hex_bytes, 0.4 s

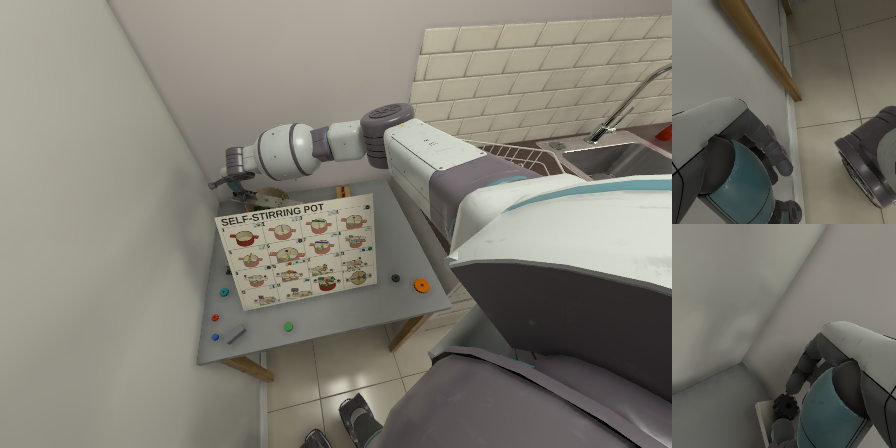R -386 642 671, -6 100 6, -61 -8 79, 18, tips 24 32 133, 25 85 135, 8 54 93. L -201 971 -176, 27 89 -36, 53 -45 -72, 30, tips 21 -33 153, 30 -83 154, 6 -83 155. Base. Head -36 51. Camera 1532, 0 78 63, 100 0 0

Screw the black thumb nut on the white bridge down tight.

8117FE800800800800E548007F98018067A0801800800800800800800800800800BFE800800800800800800800800800800800800800800
